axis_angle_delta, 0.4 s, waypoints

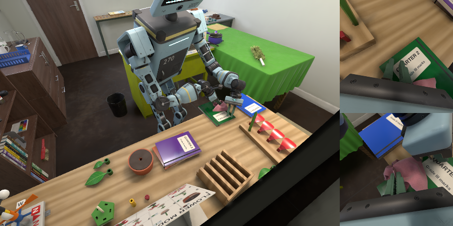R 427 135 36, 45 47 -76, 73 -69 1, 4. L 547 75 32, 23 -57 -79, -93 -37 0, 15. Base. Camera 819 -727 796, -53 49 -69, 71 71 -4

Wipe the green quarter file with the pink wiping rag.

right position: -3.1 1.0 -0.1; rotation: -0.06 0.68 -0.73 0.7; gripper: 0.5
left position: 0.0 0.0 -0.3; rotation: 0.61 0.78 0.15 0.3; gripper: 1.5
